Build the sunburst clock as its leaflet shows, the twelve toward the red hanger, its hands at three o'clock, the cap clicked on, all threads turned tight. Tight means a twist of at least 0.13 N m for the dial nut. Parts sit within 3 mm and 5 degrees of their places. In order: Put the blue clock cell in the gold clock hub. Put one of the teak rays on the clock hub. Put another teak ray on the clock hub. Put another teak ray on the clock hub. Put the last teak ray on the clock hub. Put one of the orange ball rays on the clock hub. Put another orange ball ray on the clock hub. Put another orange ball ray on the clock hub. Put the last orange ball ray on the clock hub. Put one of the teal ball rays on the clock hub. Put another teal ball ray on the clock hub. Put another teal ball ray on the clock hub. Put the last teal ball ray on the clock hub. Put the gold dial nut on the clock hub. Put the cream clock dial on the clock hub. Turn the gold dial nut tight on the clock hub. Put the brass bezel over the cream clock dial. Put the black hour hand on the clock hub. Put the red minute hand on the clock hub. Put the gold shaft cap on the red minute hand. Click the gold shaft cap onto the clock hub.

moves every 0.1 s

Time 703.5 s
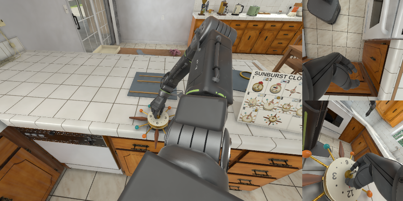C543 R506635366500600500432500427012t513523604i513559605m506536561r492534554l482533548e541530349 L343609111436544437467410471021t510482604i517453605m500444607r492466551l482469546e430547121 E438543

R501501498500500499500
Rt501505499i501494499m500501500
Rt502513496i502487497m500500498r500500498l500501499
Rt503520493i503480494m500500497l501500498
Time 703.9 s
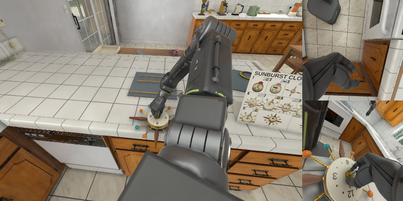C543 R506635366501600500432500427010t512524604i513557605m506537561r492534555l482533550e541530349 L343609111436544437467410471021t510482604i517453605m500444607r492466551l482469546e430547121 E438543

Rt502521492i502481493r500500497
Rt502522492i502481493m500500497l501500498
Rm500500497r500500498l500500498
R500500500500504500500t501515496i502487497r500500498l500500498
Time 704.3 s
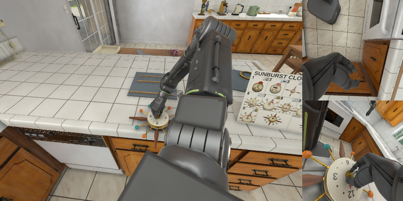C543 R507635365501600500432500427008t513525604i513555604m506536558r492534552l483533547e541530350 L343609111436544437467410471021t510482604i517453605m500444607r492466551l482469546e430547121 E438543

R500500500500512500500t501511497i502491498m500500497r500500498l500500498
R500500500500518500500t500509498i501493499r500500498
R500500499500522501500t501512496i502490497m500500497r500500498l500501498
R501500499501524501500t501514496i501488497r500500498
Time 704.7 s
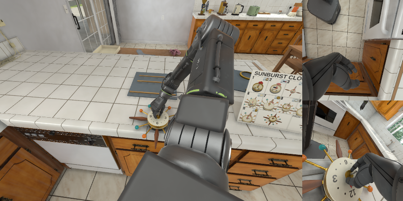C543 R506635366501600500421500439009t512524604i513555605m506536555r492534550l482533545e542529349 L343609111436544437467410471021t510482604i517453605m500444607r492466551l482469546e430547121 E438543

R501500499500524500500t502517495i502487496m500501498r500501498
R501500499500524500500t504519494i502485495l500501499
R501500500500524500500t504512497i501492498
R501500499500520500500t505509497i500494498r499501499l500501499
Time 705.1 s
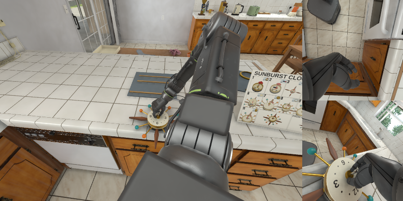C543 R506635366500600500407500462008t509525604i514554605m506537553r492535548l482534543e545527347 L343609111436544437467410471021t510482604i517453605m500444607r492466551l482469546e430547121 E438543

R501499499500513500500t506512497i501492498
Rt506509497i500494498
Rt506510497i500493498r500501499
Rt507513496i501490497
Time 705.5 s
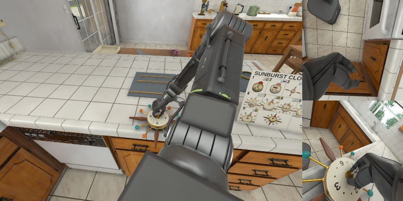C543 R506635365500600500404500473009t510525604i513555605m506537553r491536547l482535543e547526346 L343609111436544437467410471021t510482604i517453605m500444607r492466551l482469546e430547121 E438543

Rt507515496i502488497
Rt507517495i502486496
Rt507519494i502484495
R501500499500503500500t507521492i502482493
R500500499500508500500
R500500499500513500500
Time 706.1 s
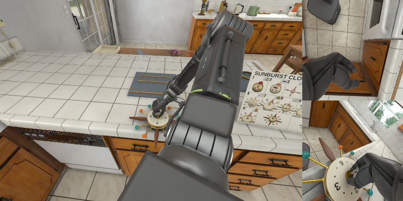C543 R506635365500600500403500476008t510526604i514554605m506537553r492536547l482535543e547526345 L343609111436544437467410471021t510482604i517453605m500444607r492466551l482469546e430547121 E438543

R501499499501516500500t508521492
R501500499501517500500
R501500499500517500500
R501500499500514500500
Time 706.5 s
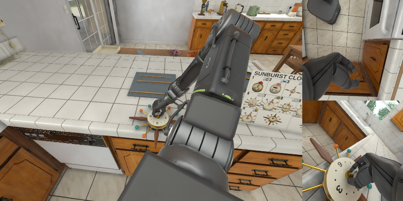C543 R506635365500600500400500491008t508526604i514554605m506537553r492536547l482535543e551526344 L343609111436544437467410471021t510482604i517453605m500444607r492466551l482469546e430547121 E438543

Rt512521492
hold
hold
Rt514521492
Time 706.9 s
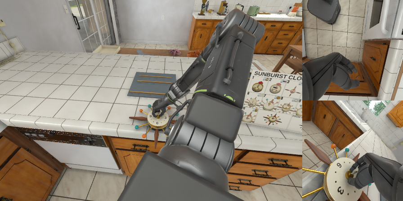C543 R506635365501600500400501500009t507525604i515555605m506537553r492536547l482535543e552526343 L343609111436544437467410471021t510482604i517453605m500444607r492466551l482469546e430547121 E438543

hold
Rt512516495i501487496
Rt504506499i500496499
Rt500499500i500501500
hold
Rt501498500i500502500
Rt501498500i500502500
Rt501498500i500502500
hold
Rt501498500m500500501r500500501l500500501
Rt503497500i499500500m500499505r500499503l500500502
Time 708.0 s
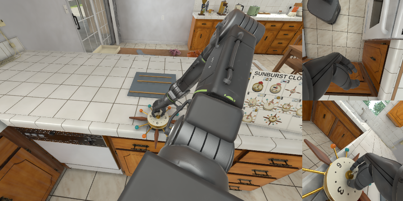C543 R506635365501600500400501501014t508521604i515558605m506537553r492536547l482535543e552526343 L343609111436544437467410471021t510482604i517453605m500444607r492466551l482469546e430547121 E438543

Rt504497500i498501500m500498506r500497504l500499503
R501499500t504498501m500499506r500499505l501498505
Rm499500505l500499503
R501498500r500500502l500500502
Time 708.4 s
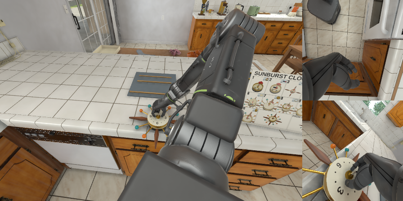C543 R506635365501600500400501501016t512519604i513559605m505536560r492534552l482533548e552526343 L343609111436544437467410471021t510482604i517453605m500444607r492466551l482469546e430547121 E438543

Rr500500502l500500501
Rl500500501
Rr500500502l500500501
R501499500l500500501
Rt501500500m500500501
Rr500500501
Rl501500501
R501497500500498500500
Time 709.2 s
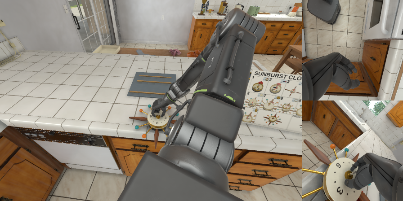C543 R506635366501600500400501501016t513519605i513559605m505536562r492534555l482533549e552525343 L343609111436544437467410471021t510482604i517453605m500444607r492466551l482469546e430547121 E438543

R501492500500494500500
R501485500500488501500
R501479499500483501500
R501479499500479500500
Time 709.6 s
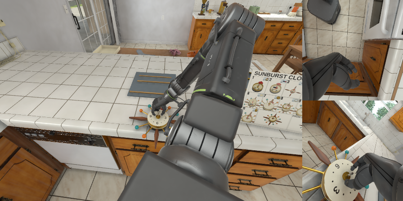C543 R506631366500600500400500490016t513519605i513559605m505536562r492534556l482533550e549522342 L343609111436544437467410471021t510482604i517453605m500444607r492466551l482469546e430547121 E438543

R501484499500477500500
R501491499499476500500
R502495500499476500500
R502496500499476500500
